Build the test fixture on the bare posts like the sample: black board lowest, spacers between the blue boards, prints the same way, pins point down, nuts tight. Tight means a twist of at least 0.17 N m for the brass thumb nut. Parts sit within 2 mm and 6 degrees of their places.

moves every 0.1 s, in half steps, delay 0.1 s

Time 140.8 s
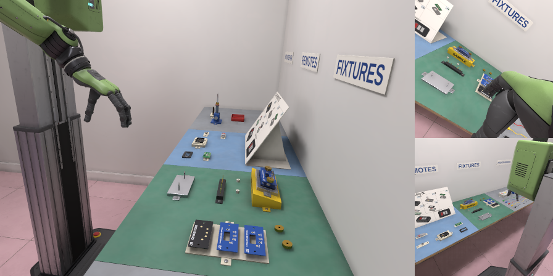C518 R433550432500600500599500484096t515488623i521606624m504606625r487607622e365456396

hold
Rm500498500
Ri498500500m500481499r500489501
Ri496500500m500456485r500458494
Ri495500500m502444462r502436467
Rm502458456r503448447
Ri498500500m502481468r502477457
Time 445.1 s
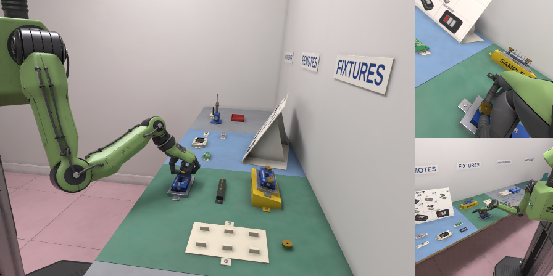C518 R483612479500599513600500503015t515526606i517567607m506545563r490542556e411586418

Rt501499500i500501500m500499505r500499505
Rt502500500m500500506
Rm500500506r500500506
Rm500500506r500499505
R500500500m500499505r500499504
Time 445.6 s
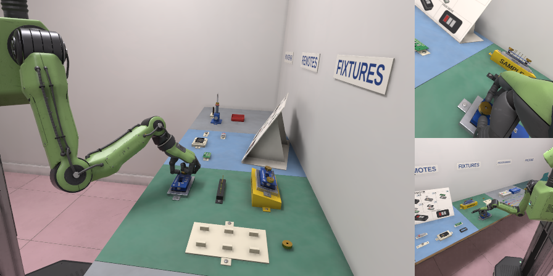C518 R483612479500599513600500503016t516525606i517569608m506544569r490541562e411586418

Rr500499503
Rm500500502
hold
R500500500498498500500
R500500500492488499500
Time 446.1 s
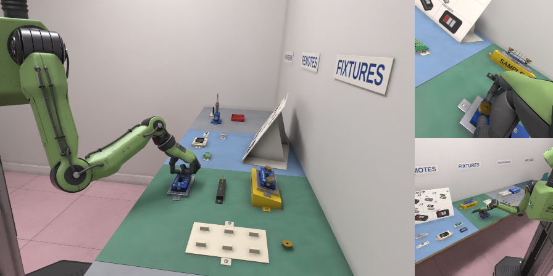C518 R483612479500599513600500503016t517525606i517569608m506544574r490540566e411586418

R500500502484478499500
R500498502479474498500
R500498502481472497500
R500500502481472495500
R500500502481472495500
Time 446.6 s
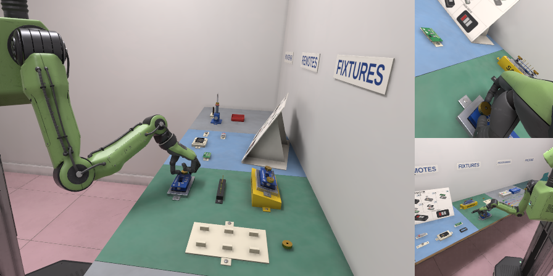C518 R483612479501600497597500525016t517525606i517569608m506544574r490540566e412586421

R500500502483472495500
R498500502483472495500
R498500500484472493500
R500498500484472493500
R500500500484472491500
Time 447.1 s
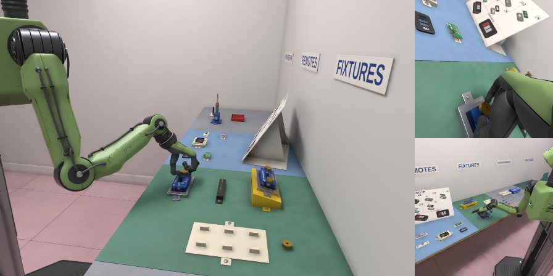C518 R483612478509598483588500548016t517525606i517569608m506544574r490540566e411586422

R500500502486472490500
R498500502486472490500
R498498502486474490500
R498498502491484494500
R500500500
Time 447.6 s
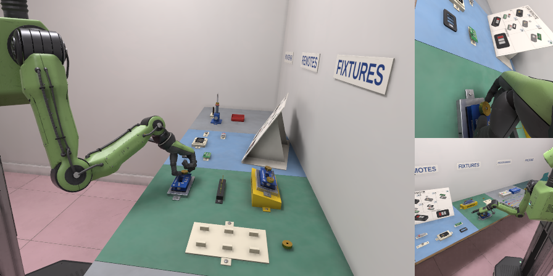C518 R484612478522594475575500566016t517525606i517569608m506544574r490540566e409587421

hold
hold
Rt501504500i501496500
Rt501505500i501495500
hold
Ri500495500
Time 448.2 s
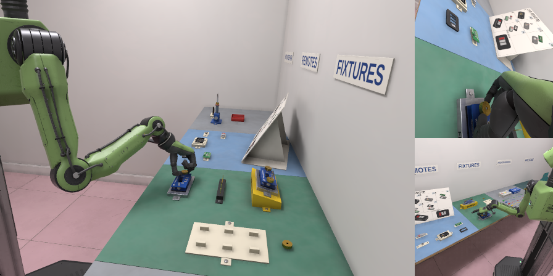C518 R484612478522594475575500566010t517528607i518564608m506544574r490540566e409587421

Rt500504498i500494497m500500499r500500499
Rt501511494i502488493m500500497r500500497
Rt502517491i504483489
R500500500502502500500i503484491m500500497r500500497
R500498500507510503500t502518492i504482491m500500497r500500497
R500498500512522508500m500500497
R500498500514528512500m500500497r500500497
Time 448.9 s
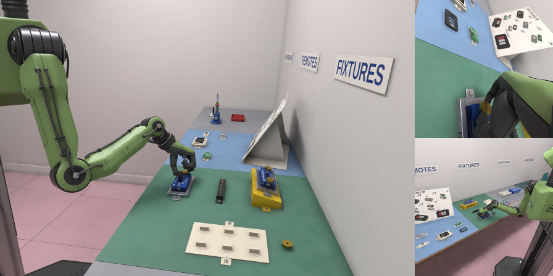C518 R484612478519595477578499563008t517530606i518563607m506544569r490540561e410587421

R500500500514528510500m500500497r500501497
R500500498514528510500
R502500498516530507500m500500497r500501498
R502500498516530507500
R501500496516528507500t506518490m500501497r500501498
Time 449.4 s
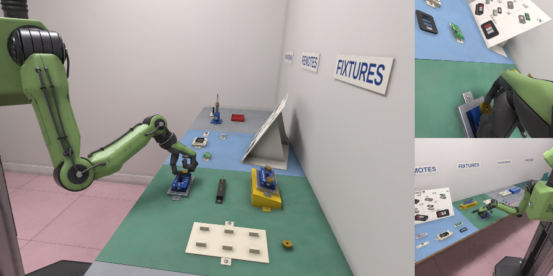C518 R483612479506599487591499541008t513530606i518563607m506544565r490541557e411586422

R501500496516528507500
R501500496517530505500
R500498500519530505500
R498498500521528502500
R498500500521528502500
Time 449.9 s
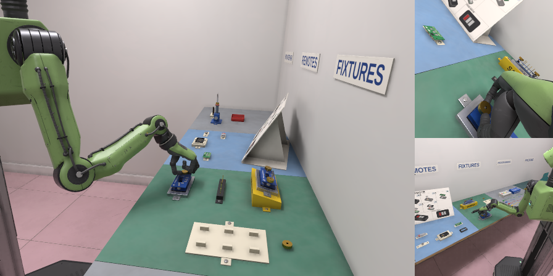C518 R483612479500600502598500517007t513531606i518563607m506545563r490542556e411586420

R500500500521526502500
R500498500514518502500t509517491r499501500
hold
R502500500500502500500
hold
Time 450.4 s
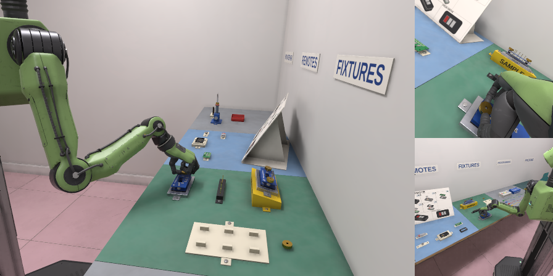C518 R483612480500599514600500503008t514531606i518563607m506545563r489543556e411586418

Rt506513494i503486493
Rt502505498i501495498
Rt500499500i499500500
Rt499498500i499502500
R502500500t499497500i499502500
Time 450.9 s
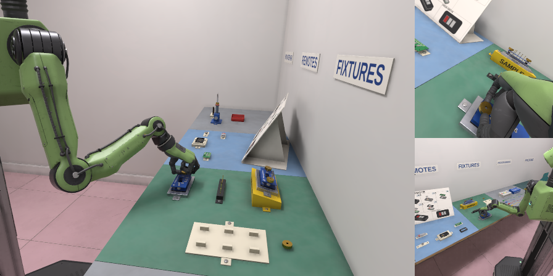C518 R483612479500599514600500503010t513529606i517565608m506545563r489543556e411586418

Rt500496500i500503500
Rt500496500i499503500
Ri500502500
Rt502499500i500501500m500499505r500498504
Rt503500500i500501500m500499506r501497506
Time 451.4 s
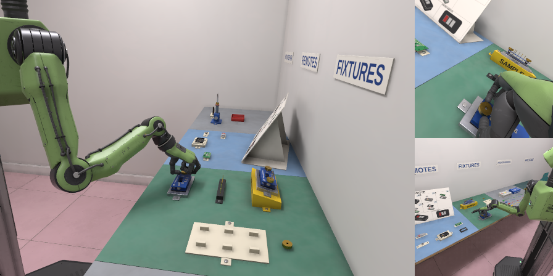C518 R483612479500599513600500502016t513525606i517568608m506544564r489543557e411586418

Rm500500506r501497507
Rt502500500m500500506r500499506
Rm500500505r500500504
Rm500500504
Rm500500502r500500501
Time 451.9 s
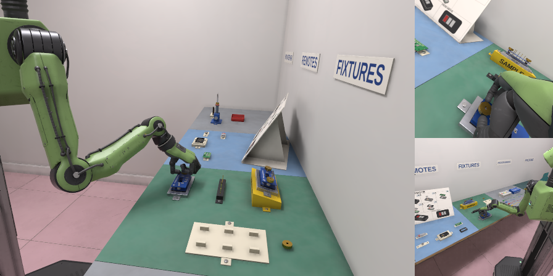C518 R483612479500599513600500502016t517525606i517569608m506544573r490540565e411586418

Rr500500501
R500500500498498500500
R500500500492488499500
R500500502484478499500
R500498502479474498500
R500498502479472498500
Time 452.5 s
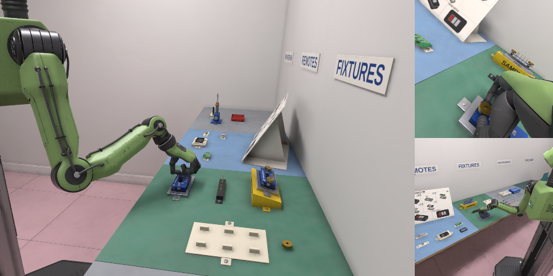C518 R483612479500600508600500510016t517525606i517569608m506544574r490540566e411586419

R500500502481472495500
R498500500483472495500
R498500500483472495500
R500500502483472495500
R500500502484472493500
